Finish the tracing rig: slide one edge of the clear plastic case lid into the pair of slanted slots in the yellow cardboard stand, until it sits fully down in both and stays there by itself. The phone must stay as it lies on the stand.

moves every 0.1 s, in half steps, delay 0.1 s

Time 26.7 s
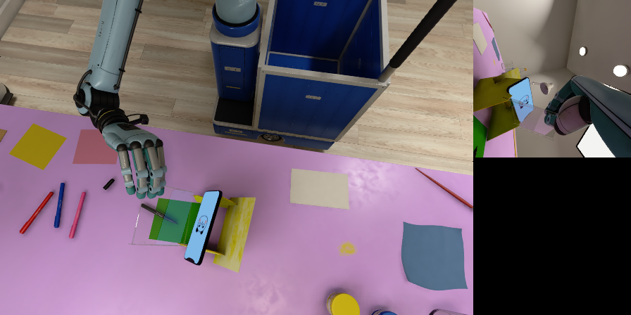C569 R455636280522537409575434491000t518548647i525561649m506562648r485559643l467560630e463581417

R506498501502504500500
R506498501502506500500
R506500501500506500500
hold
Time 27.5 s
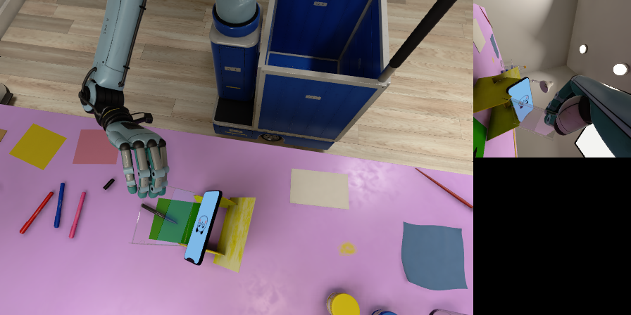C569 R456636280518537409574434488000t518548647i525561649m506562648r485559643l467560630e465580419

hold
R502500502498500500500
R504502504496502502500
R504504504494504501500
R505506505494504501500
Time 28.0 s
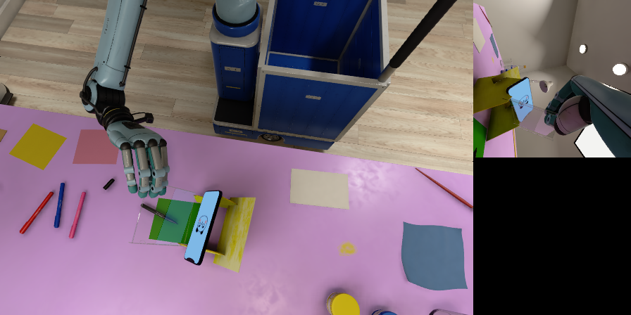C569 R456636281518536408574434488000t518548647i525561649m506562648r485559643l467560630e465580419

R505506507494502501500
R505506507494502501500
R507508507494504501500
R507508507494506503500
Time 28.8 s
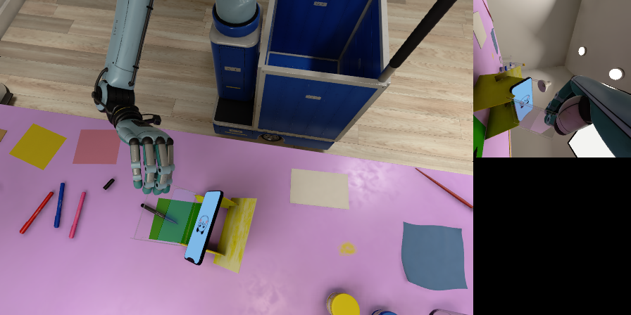C569 R457637282514530406575434490000t518548647i525561649m506562648r485559643l467560630e466580420

hold
R504502502498502500500
R507506505496506502500
R511508507494508501500
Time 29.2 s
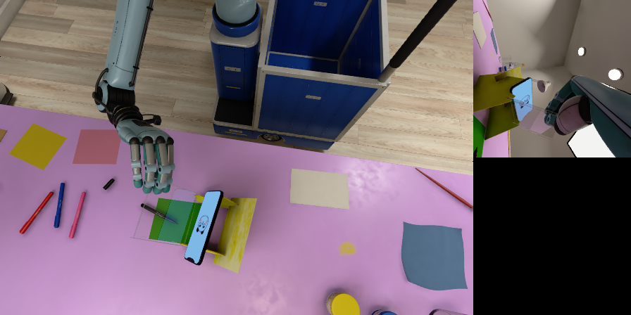C569 R458638282513529405575434490000t518548647i525561649m506562648r485559643l467560630e467581421

R511508507494508503500
R511508507494506501500
R509510505
R508508501
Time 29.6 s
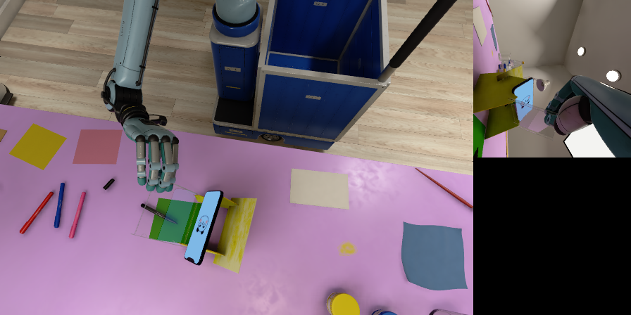C569 R459639284509526404575435489000t518548647i525561649m506562648r485559643l467560630e468581422

R508506499498500502500
R506506499
hold
hold
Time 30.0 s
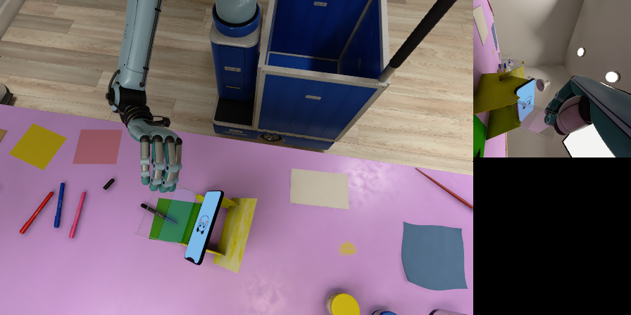C569 R460640284509525404575435490000t518548647i525561649m506562648r485559643l467560630e469581422

hold
R500502498502498500500
R500502496504498498500
R499500494504496498500
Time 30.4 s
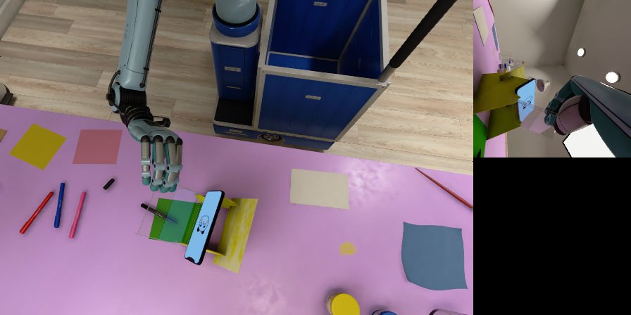C569 R460640283509526404575435490000t518548647i525561649m506562648r485559643l467560630e468581421

R499500494504496498500
hold
hold
hold
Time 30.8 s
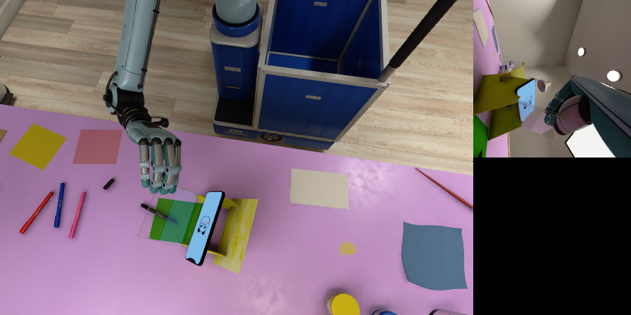C569 R460640283511528405575434490000t518548647i525561649m506562648r485559643l467560630e468581420

hold
Rt501508498i499492497m500498499
Rt499500500i500499500m500499500
Rt500499500i500501500m500501500r500501500l500501500
hold
Rt500500499i500501499m500501499r500502500l500502500
Rt500499500m500502500r500502500l500502500
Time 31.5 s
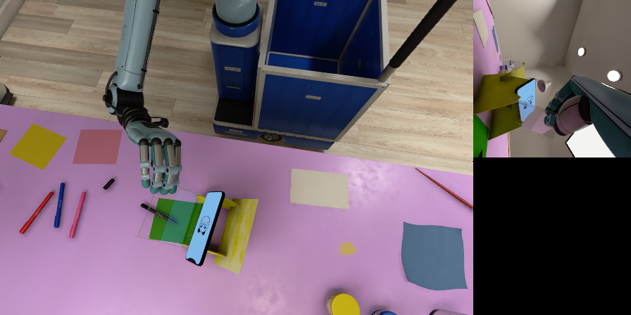C569 R460640283511528405575434490000t518546647i525563649m506563648r485560643l467562630e468581420

Rt500495500i500505500m500505500r500506500l500505500
Rt500489500i500512500m500510500r500513501l500509500
Rt500489501m500511501r500514501l500513500
Rt500493501m499508501r500511501l500508500
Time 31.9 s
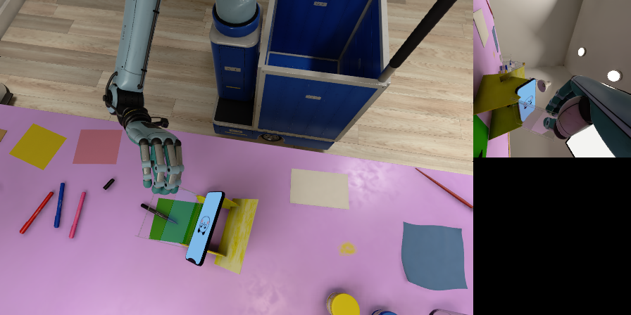C569 R460640283511528405575434490019t518537647i525573649m506572648r485572644l467571630e468581420

Rt500499501l500508500
Rl500505500
R502500504t500498500i500503501m500503500r500503500l500506500
R503500512t500494500i500507501m500507500r500506500l500508500
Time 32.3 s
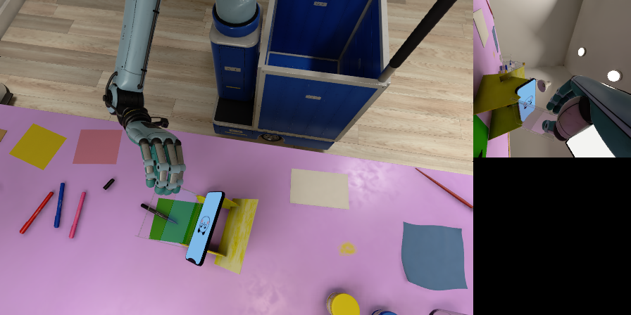C569 R460640283511528405575434490024t518535648i525576649m505577649r485577644l467579630e468581420

R505500525t500491500i500509500m500509500r500509500l500510500
R507500539t500489500i500511500m500511500r500511500l500511500
R512500554t500489500i500511500m500511500r500511500l500511500
R516496566t500489500i500511500m500511500r500511500l500510499
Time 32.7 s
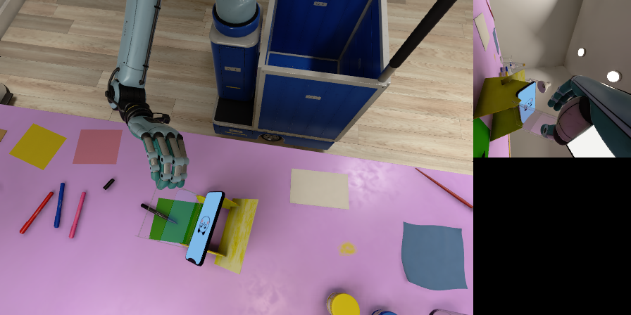C569 R461640288511527404575434490049t517523648i525589649m505589649r485590644l467593630e469579424

R519496575
R523492579
R523490579
R523486575
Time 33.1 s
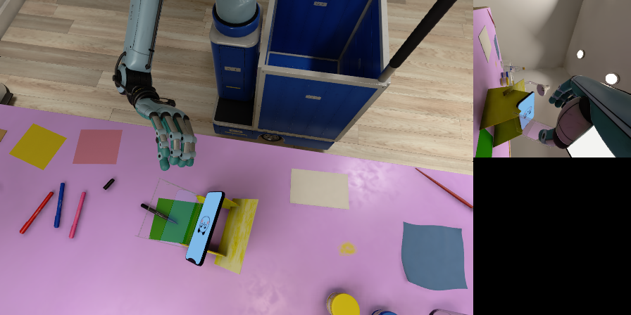C569 R465640301511527404575434490063t517516648i525596649m505596649r485597644l467599629e473574433

R520484567
R517484556
R511488540
R507492523
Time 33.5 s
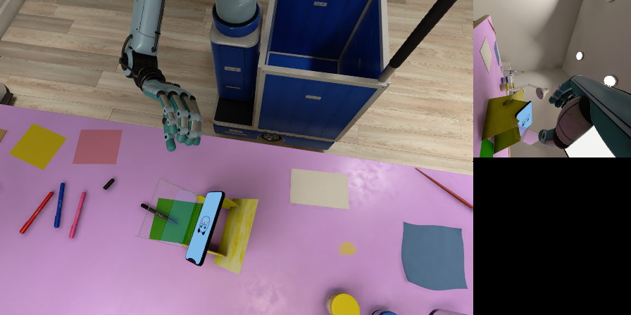C569 R468637310511527404575434490063t517516648i525596649m505596649r485597644l467599629e476570441

hold
hold
hold
hold
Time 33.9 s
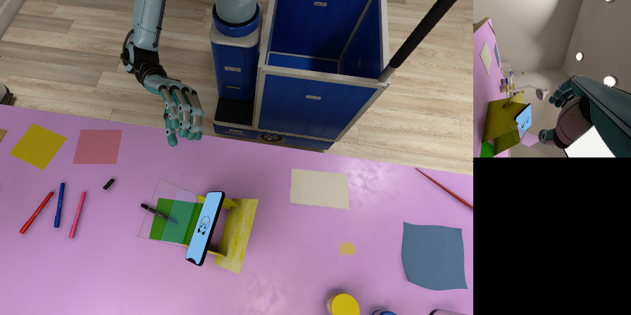C569 R468637312511528404575434490063t517516648i525596649m505596649r485597644l467599629e476569442

hold
hold
hold
hold
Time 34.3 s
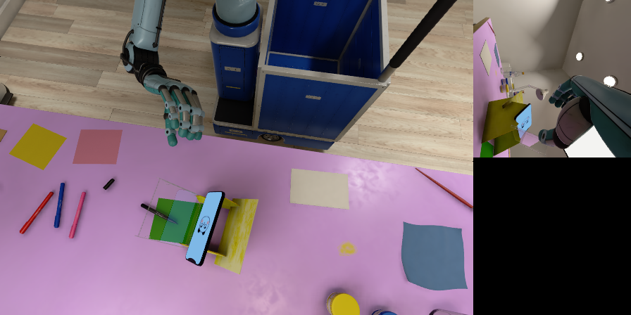C569 R468637312511528405575434490063t517516648i525596649m505596649r485597644l467599629e476569442

hold
hold
hold
hold
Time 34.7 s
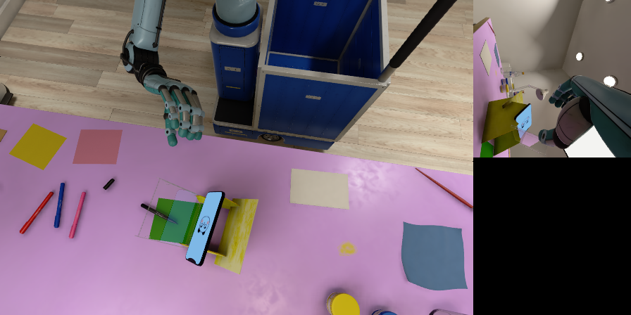C569 R468637312511528405575434490063t517516648i525596649m505596649r485597644l467599629e476569442

done
